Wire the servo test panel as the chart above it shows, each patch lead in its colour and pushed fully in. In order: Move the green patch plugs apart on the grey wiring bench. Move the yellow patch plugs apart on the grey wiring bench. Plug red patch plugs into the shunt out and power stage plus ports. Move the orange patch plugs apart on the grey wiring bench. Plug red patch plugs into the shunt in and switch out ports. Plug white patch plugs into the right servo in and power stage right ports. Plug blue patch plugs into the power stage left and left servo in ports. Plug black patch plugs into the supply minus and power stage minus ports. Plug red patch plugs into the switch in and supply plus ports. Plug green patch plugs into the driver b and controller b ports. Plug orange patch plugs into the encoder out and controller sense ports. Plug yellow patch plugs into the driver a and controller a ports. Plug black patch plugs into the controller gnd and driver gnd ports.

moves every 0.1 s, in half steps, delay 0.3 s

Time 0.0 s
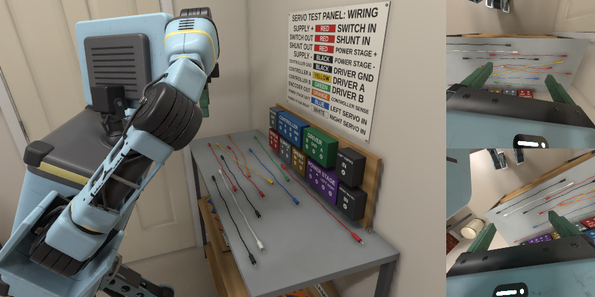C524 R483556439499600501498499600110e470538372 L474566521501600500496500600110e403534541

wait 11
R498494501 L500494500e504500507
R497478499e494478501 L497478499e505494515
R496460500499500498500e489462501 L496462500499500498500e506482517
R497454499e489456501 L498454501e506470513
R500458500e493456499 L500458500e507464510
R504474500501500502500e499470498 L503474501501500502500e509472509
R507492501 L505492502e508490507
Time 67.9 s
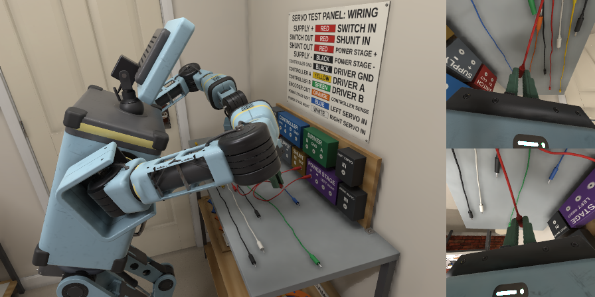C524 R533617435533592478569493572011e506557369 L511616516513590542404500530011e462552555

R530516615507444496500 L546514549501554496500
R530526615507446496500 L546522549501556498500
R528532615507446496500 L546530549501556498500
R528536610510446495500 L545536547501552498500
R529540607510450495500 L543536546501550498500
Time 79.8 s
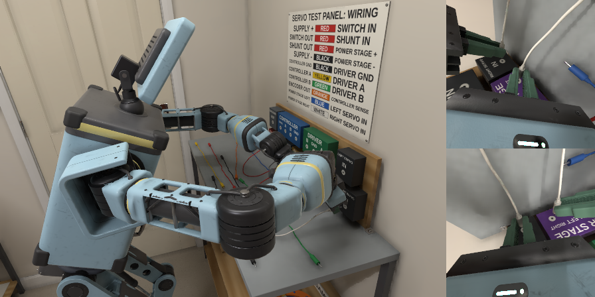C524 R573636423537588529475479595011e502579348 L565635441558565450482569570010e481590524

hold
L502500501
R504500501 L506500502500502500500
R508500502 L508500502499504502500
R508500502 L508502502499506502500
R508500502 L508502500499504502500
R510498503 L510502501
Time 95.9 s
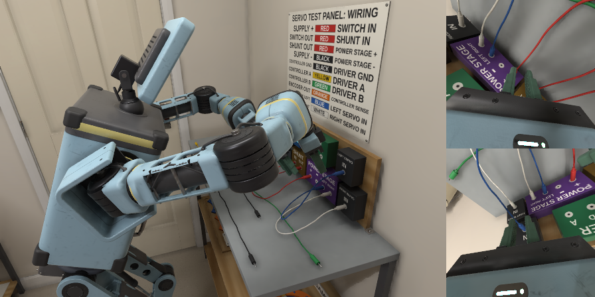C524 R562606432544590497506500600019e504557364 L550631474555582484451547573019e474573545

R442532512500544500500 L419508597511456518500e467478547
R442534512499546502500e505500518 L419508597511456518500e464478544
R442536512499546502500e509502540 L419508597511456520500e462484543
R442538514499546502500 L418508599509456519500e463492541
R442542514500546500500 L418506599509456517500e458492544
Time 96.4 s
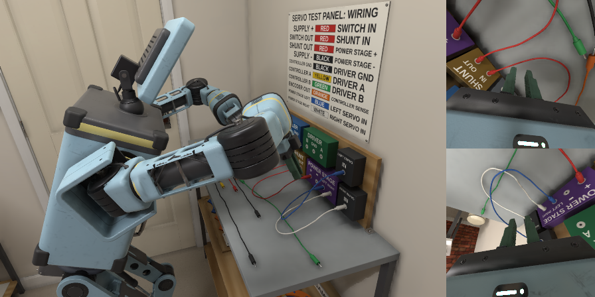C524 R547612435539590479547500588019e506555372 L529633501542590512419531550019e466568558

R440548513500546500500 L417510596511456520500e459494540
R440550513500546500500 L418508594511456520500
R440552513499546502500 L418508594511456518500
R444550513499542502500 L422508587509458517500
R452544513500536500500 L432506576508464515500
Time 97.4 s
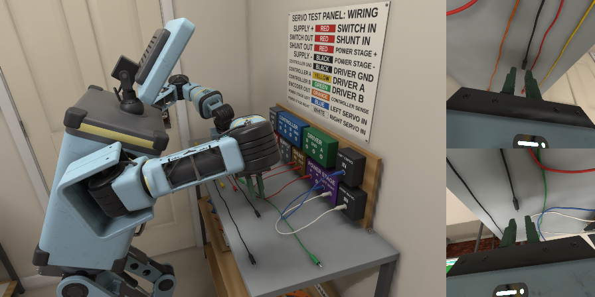C524 R517635442513590458596500529019e511564391 L488637548494591542402502482019e442567581

hold
L500502500
R501506498 L499510504
R501514498 L498522508500498500500e499506502
R501526496500502500500 L498536512500496500500e502508501
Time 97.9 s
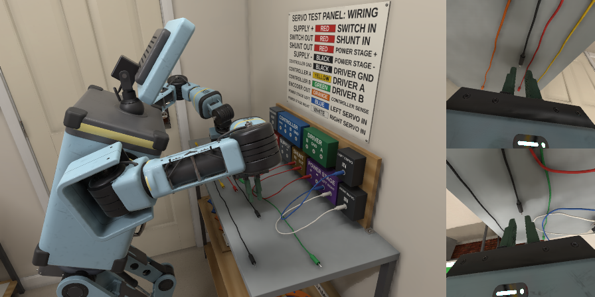C524 R516637442511590458597500526019e511565391 L487637550490590543402500478019e441567582

R502536494500504500500 L500544513
R502538494 L502540509500498500500
R501534496 L507528506
R501526498 L509516505
R501522498 L510510503
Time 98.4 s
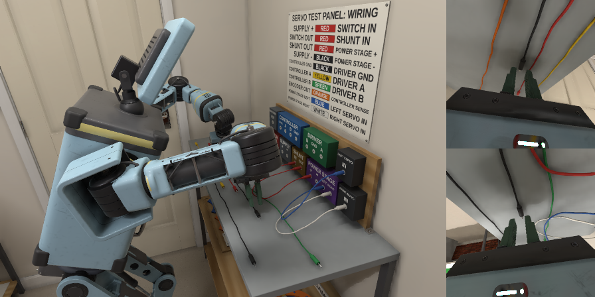C524 R516642441510590457597500524019e512568391 L486644552490590543403500476019e442569582

R500514500 L508508502
R498508499 L504506501
R500504500
R500502500 L500502500
R500502500500500500481 L500502500500500500481
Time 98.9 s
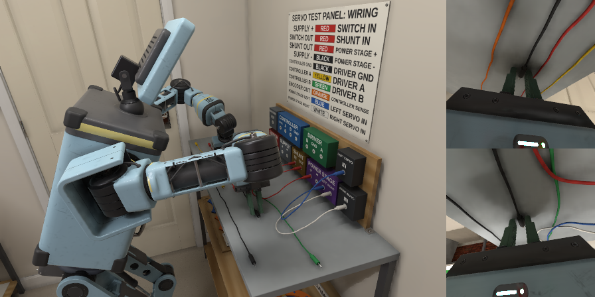C524 R516649441510590457597500524019e512572392 L488649553489590543403500476019e443572581

hold
hold
hold
hold
hold
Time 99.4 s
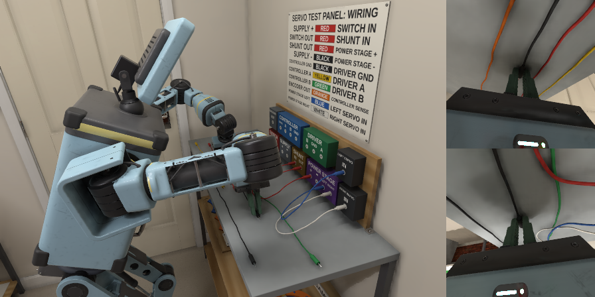C524 R516649441511590458597500524010e512572392 L488649553490590543403500476011e443572581

R499492502 L501492498
R497478503 L499478496
R496456507e494466498 L500456492500502500500
R496438507500496500500 L502438486500504500500
R505430510500488500500 L511430478500512500500
R517432511500478500500 L524430474500522500500
R533436514498466499500 L543436469500534500500
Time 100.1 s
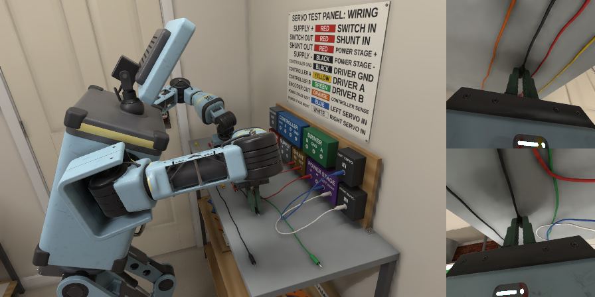C524 R515644441511590458597500524010e512569392 L488644552490590543403500476010e442570581

R545444518500454500500 L555442464500544500500
R549450517500450500500 L562448460500550500500e526470470
R551454517500448500500 L564454459501552498500e524470469
R551464517500448500500 L564464459501552498500
R551476517501446498500 L564474459501552498500
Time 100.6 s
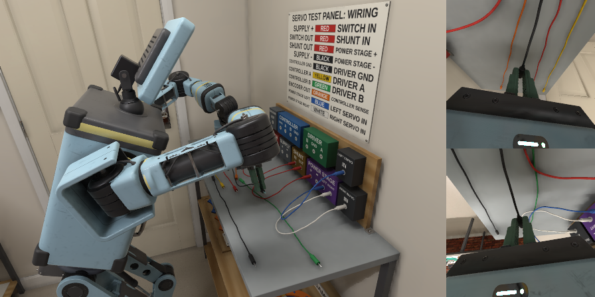C524 R521627445521590462588500548010e509559391 L497626545500590544400500501010e445562577

R553486520501446498500 L567486457501552498500
R551492519500448500500 L565494457501552498500
R551502519500448500500e500504479 L563502456501552498500
R549510519501446498500 L563508456501552498500
R548518521501446498500 L563520456501552498500
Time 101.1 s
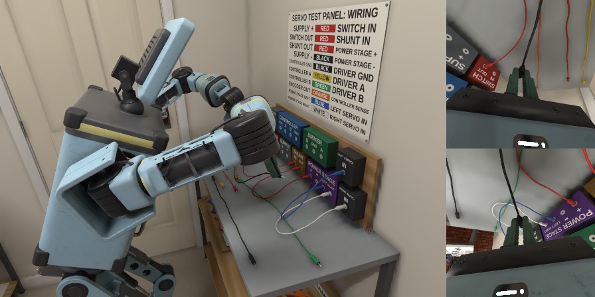C524 R535618450537590476555500584010e509557387 L514618534521590539412500547010e452557570

R548528521502446501500 L563530456499554498500e524518482
R548538521502448501500 L563540456498552499500
R547542518500452500500 L560542459500548500500
R541546516500460500500 L553546468501540498500
R539544516501470498500 L548544479499530498500
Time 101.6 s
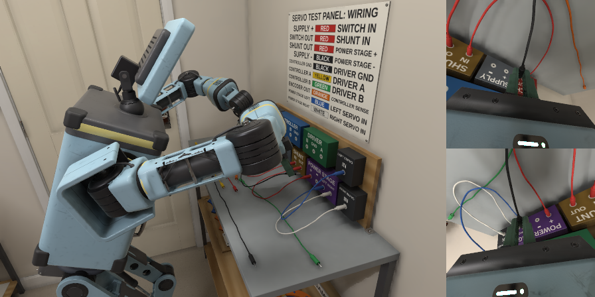C524 R548622455543590496508500600010e510561382 L531622522536590525445500583010e459561564

R532538512501482498500 L536538490499516498500
R522530509500492500500 L525530499500506500500
R513518504 L516520503500502500500
R508508502 L508508502
hold
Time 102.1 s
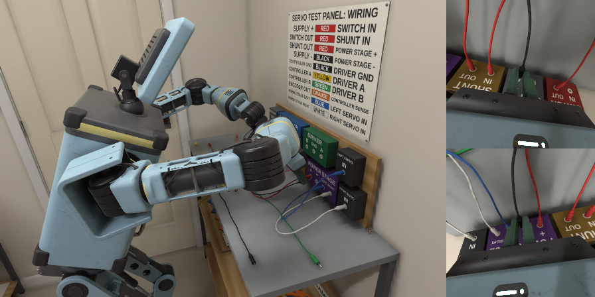C524 R560633459542590510476500597010e512570381 L545633514542590511474500597010e465569559

L500500500
hold
hold
R502500501 L503500503
R506500502 L507500504
R509500505 L508500507
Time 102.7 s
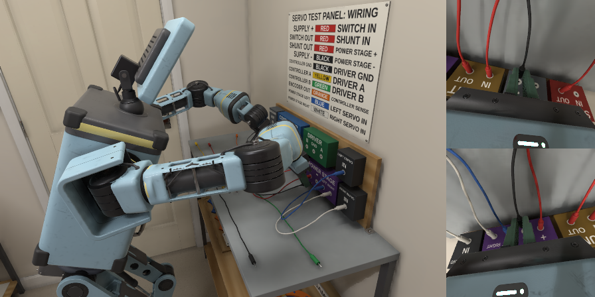C524 R562635460542590511475500597010e512572382 L547636514542590511475500597010e466571558

R509500505 L508500507
R509500505 L509500505
R511500505 L512500503
R512500503 L512500503
R512500503 L512500503
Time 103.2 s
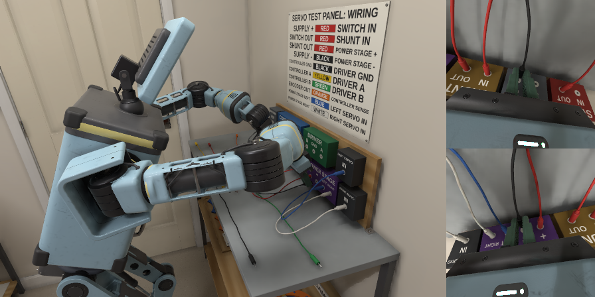C524 R563635460542590511475500597010e512572384 L549636516542590511475500597010e467572558

R512500503 L512498503
R513500504 L513498506
R517500505 L517498507
R517500505 L519498508
R517500505 L519498508
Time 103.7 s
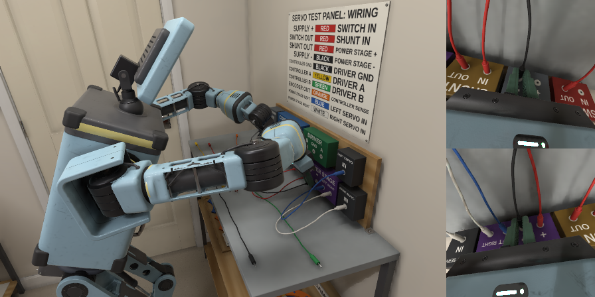C524 R566636461542590510475500597010e512573386 L551636516541590511475500597010e468572557

R521500506 L522498509501500496500
R525500507 L524498509
R521500506
hold
hold
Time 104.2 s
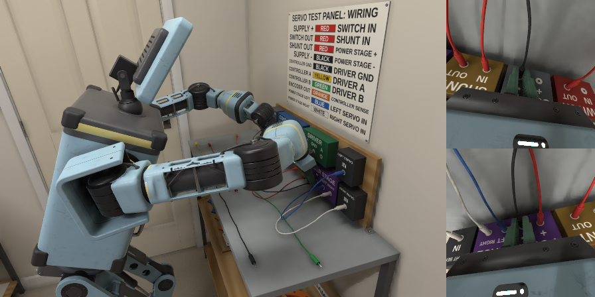C524 R568636462541591510475501597010e513574388 L553636517541591510475500597010e469573555

R510500503 L511498505
R504500501504500495510 L503498503502500494510
L503498503501500496509
hold
R498500499
L501500498
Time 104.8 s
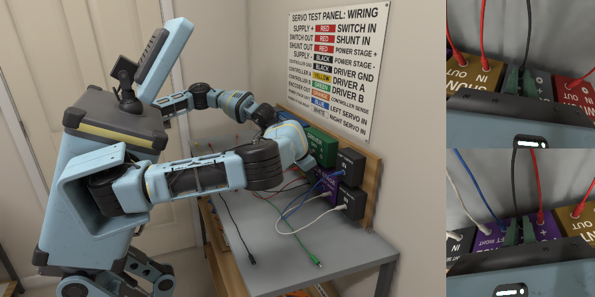C524 R568635462542590511475500597018e513573387 L554636517542590511475500597018e469573556

R496494499 L497494497
R490486497 L490488499501498498500
R478478496500506500500 L477480506500494500500
R464476495500514500500 L464476514500488500500
R451480496500526500500 L450480529500478500500
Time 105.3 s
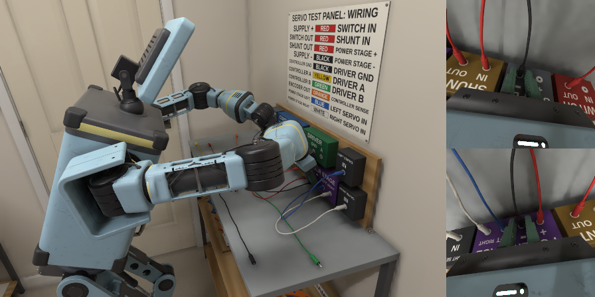C524 R568635462543590511475500597020e512573386 L553635517542590511475500597019e468572556

R438488496499538502500e496470513 L437490544499466502500
R432496498499548502500 L429496556499458502500
R427500499499554502500e499488518 L425502563499454502500e458482542
R425504499498556501500e497490539 L424504565499454502500e477488522
R425506499498556501500e496488543 L422506565499454502500
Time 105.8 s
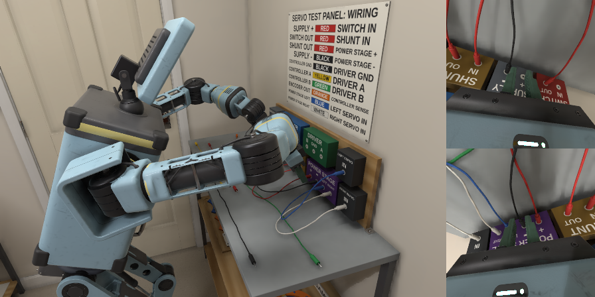C524 R555630461544590501498499600020e511566387 L541630524539590519456500590019e460567565

R425508501500554500500e496492541 L422508566499454502500
R423508500500556500500 L419508568499452502500
R423506500500556500500 L423506563499452502500
R423512500499556502500 L423512563499452502500
R422510502499556502500 L422510565499452502500
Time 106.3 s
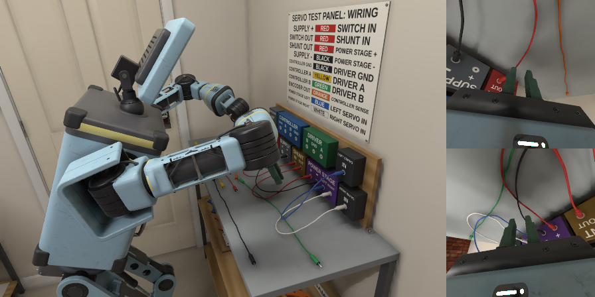C524 R535631461539590480547499588020e510564397 L520631542528590534422500563019e448565576

R422510502499556502500 L420510564501454502500
R420510501500556500500e494498536 L420512564501452502500
R422512502500554500500 L424512561500452500500
R426512503500552500500 L427510557500456500500
R435512502499546502500 L435510550499462502500
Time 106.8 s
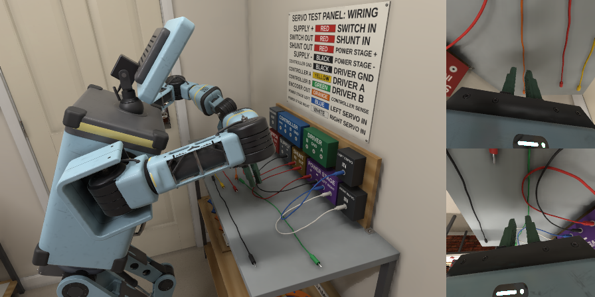C524 R516633461525590465582500558020e510566405 L501633557512590542404500528019e437568584

R454508501499534502500e490484518 L454508536499472502500e463506512
R470506502499520502500e492482512 L470506522501482502500
R487500502500510500500 L487500509500492500500
R496500501 L497500503500498500500
hold
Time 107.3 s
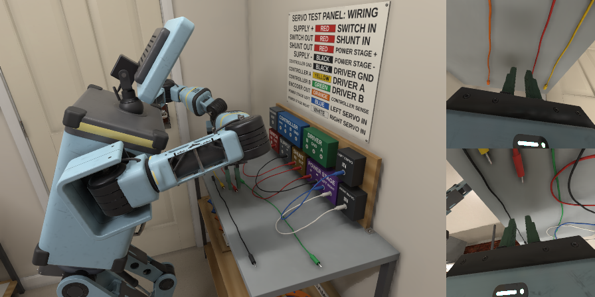C524 R498636462508590457598500518020e508566412 L483636571496590543400500491019e423571591

hold
B501501501
B504505511
L500500500 B510512527
B516517541
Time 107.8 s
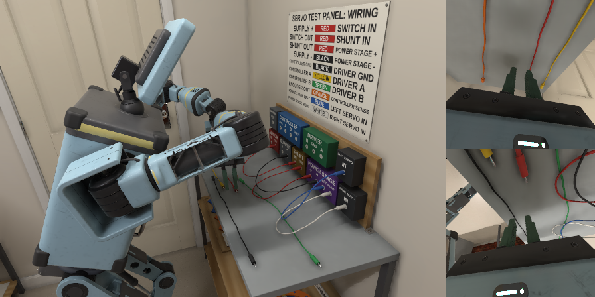C524 R496636462506590457599500514020e508565413 L481636572495590543401500487019e422572591

B517518542
B512513531
hold
hold
hold
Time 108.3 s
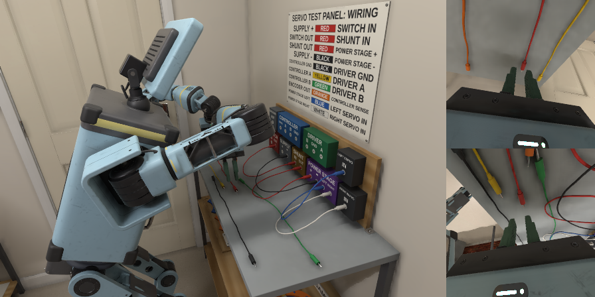C524 R498637480510590458597500524020e514565432 L472637588490590543403500477019e410572600

hold
hold
hold
hold
R501500498
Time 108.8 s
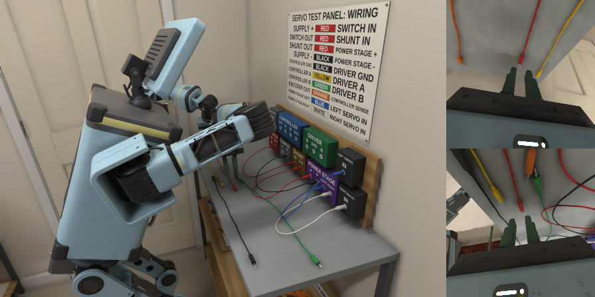C524 R498637483511590458597500526020e515565435 L470636590489590542403500476019e408572602

hold
hold
R501510498 L499510502
R502520495 L498520504
R505534493 L499534508500502500500
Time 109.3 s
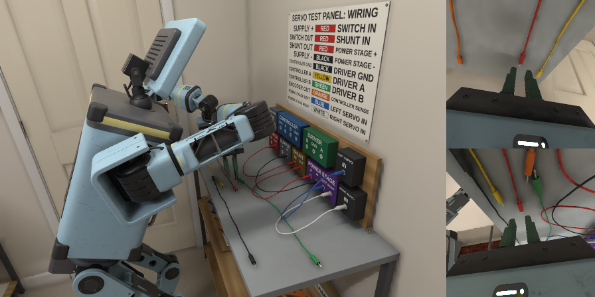C524 R498637483511590458597500526020e516565435 L470636591489590542403500475019e408572602

R506544492500498500500 L498544510
R505544493 L497544507500502500500
R502536496 L500536504
R501524498 L501524503
R500514500 L500514500
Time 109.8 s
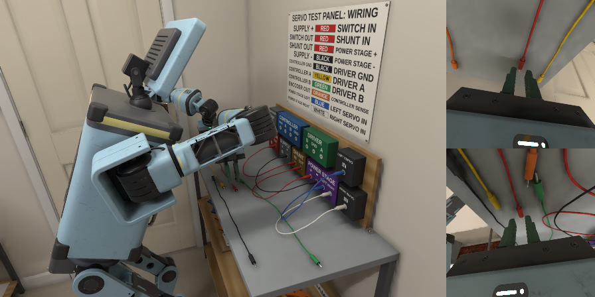C524 R499643481512590458596500526020e517569435 L469643592489590542403500476019e408575602

R500506500
L500502500
R500502500500500500480 L500502500500500500481
hold
hold
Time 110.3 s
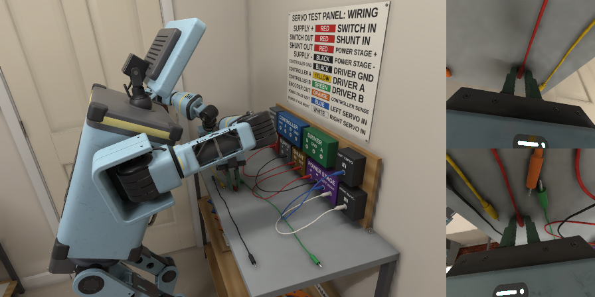C524 R500649481512590458596500527020e517572436 L469649593490590543403500477019e409577603

hold
hold
hold
R499492502 L500490500
R498478504 L501476498
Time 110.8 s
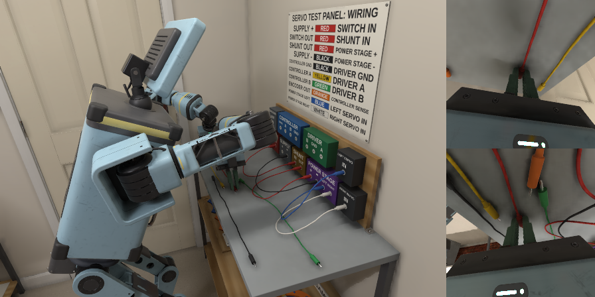C524 R500649481512590458596500527011e517572436 L469649592490590543403500477011e409577603

R497456507500498500500 L500456491500502500500
R495440511500496500500 L502440486500504500500e495472496
R505430518503488499500e489458500 L515430480500512500500
R517432525506478496500e487454499 L531430474500522500500
R535436535510466493500 L549434467500536500500
R545444542511456494500 L563444462500544500500
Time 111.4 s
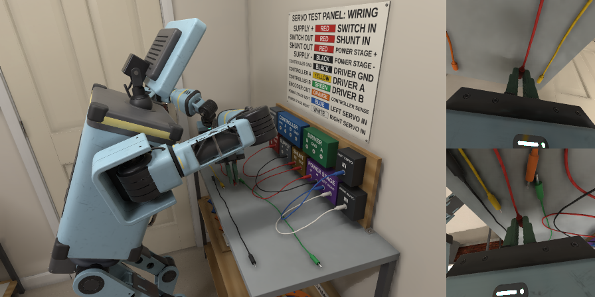C524 R499639483513590459596500529011e516565435 L470638591491590543402501479011e408572602

R552448547512452492500 L572448460500550500500
R553454547514450493500 L576454457500552500500
R553466549514448493500 L576464457501552498500
R553476549515448491500 L575474459501552498500
R551486548515450491500 L575486459501552498500
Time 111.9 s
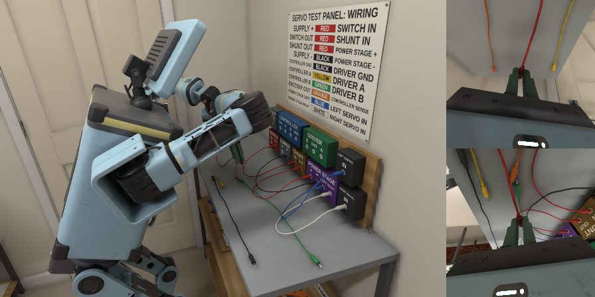C524 R508624492528592473582492557011e514558434 L483624582505590543401500512011e415565599

R551492548515450491500e510502478 L576492457501552498500e538490482
R551500548515448491500 L574500456501552498500e538492482
R548508549514448493500 L572508455501550498500
R548522549514448493500 L574522456499552497500
R548532549515448491500 L574532456498552499500
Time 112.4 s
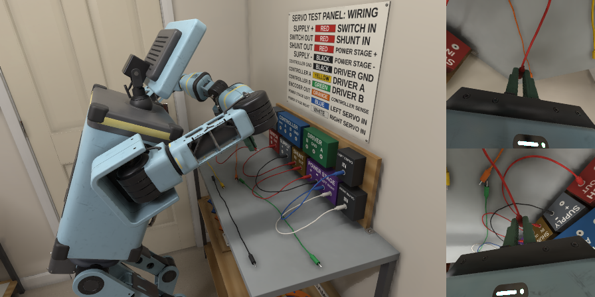C524 R522618505541591501546478586011e515557429 L503618570524590536418499557011e426562594

R546538549515450491500 L571538457501550498500
R545542546514454493500 L569542458501548498500
R542546538511462496500 L562544468501540498500
R537546531508470497500 L555544480499528497500
R530540522505482498500 L541540492498516499500
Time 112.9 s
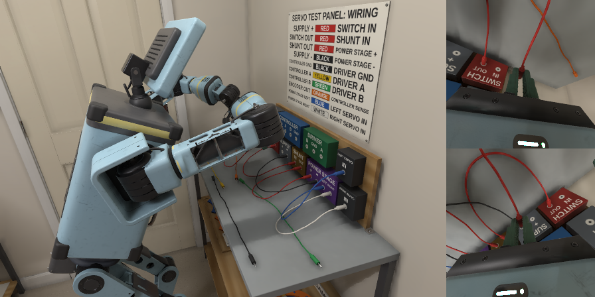C524 R537625519539585535495464593011e520568423 L524625557539590519457499590011e440567588

R523530512503492499500 L527530499500508500500
R515518506 L514518502
R506510501 L507508503
R503504499
hold
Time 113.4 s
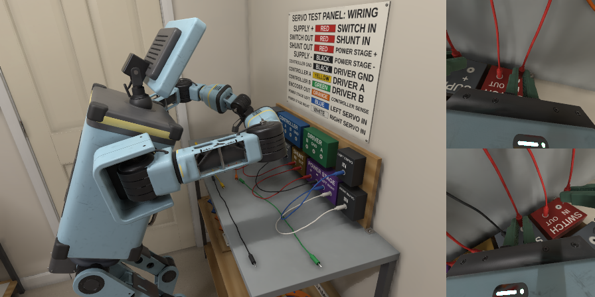C524 R545634525533582546477460589011e522576424 L536635553542590511475500597011e446572585

R500500500
hold
L500500500
R504500502 L503502499
R507500503 L506502501
R509500504 L508502501
R511500505503500499500 L510502502
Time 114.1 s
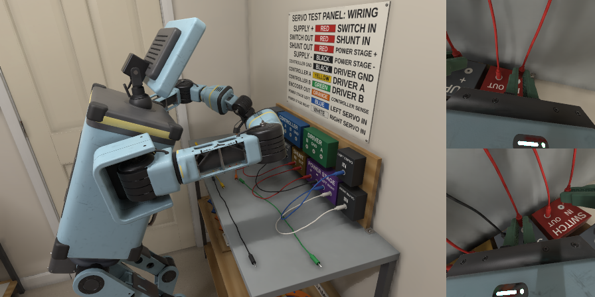C524 R546635526533582546477460589011e522577424 L537636554542590511475500597011e447573585

R512500503 L510502502
R512500503 L510500502
R512498503 L512500503
R512500503 L512500503
R514500502 L512500503
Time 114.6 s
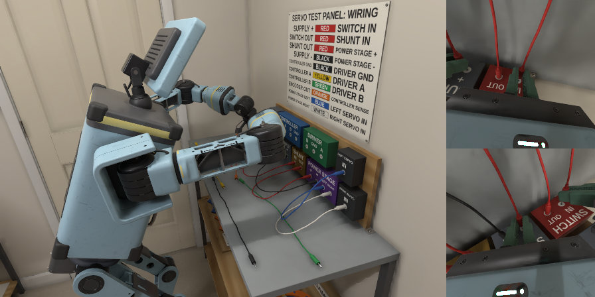C524 R549635526533582547477459588011e521578425 L539636554542590511475500597011e448573584

R516500503 L516500503
R518500504 L518500504
R518500504499502497500 L516500503e508494492
R522500505 L520500504
R526500505501502498500 L522500505
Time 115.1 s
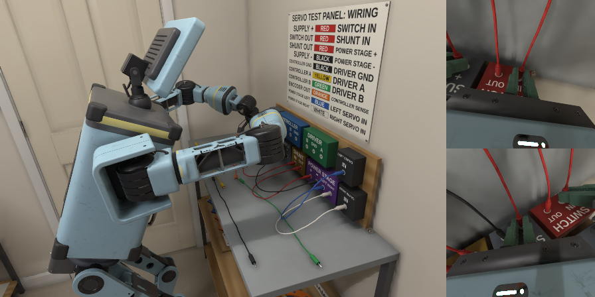C524 R550635527533582547477459588011e521579426 L541636555541590511475500597011e450574582

R528500506 L524500506500500496500
hold
hold
R513500501 L510500502
R504500500502502496510 L504500500500500496510
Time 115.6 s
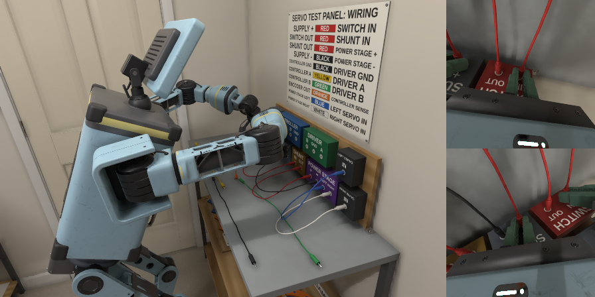C524 R552635527532583546477460589011e521580427 L543636555541591511475500597011e451574581

R503500499502502496509 L503500499500500496509
R500502500501500498500 L500502500501500498500
R500500500
L498498499
R497494497 L496494498
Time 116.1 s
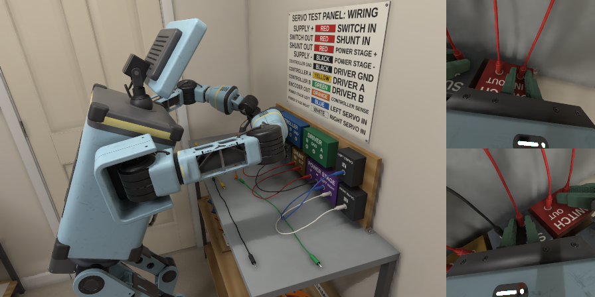C524 R552635527534582546477459588020e521579426 L543636555542590511475500597020e451573582

R491488490 L491486496
R483478475499504502500 L478476490500496500500
R475474458497508501500e504466465 L467470481500490500500
R470474434495514502500 L455472469500482500500
R463478414494522504500 L444476458499476502500
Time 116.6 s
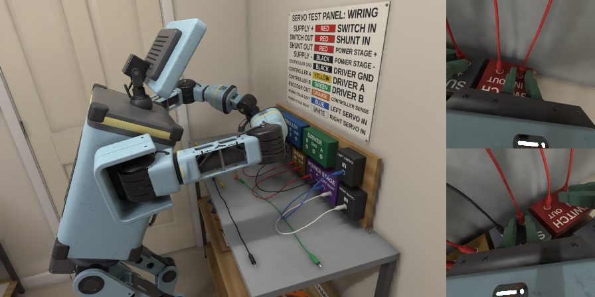C524 R550633525534582546478459589020e522577424 L541633554542590512474500597020e449572583

R461484400491526505500 L437482449499470502500
R460486393491528505500 L434484445499466502500
R459488388491532505500 L433486443499464502500
R459488388490532507500 L435486443499464502500e515470476
R462490387489532506500 L437488444499464502500
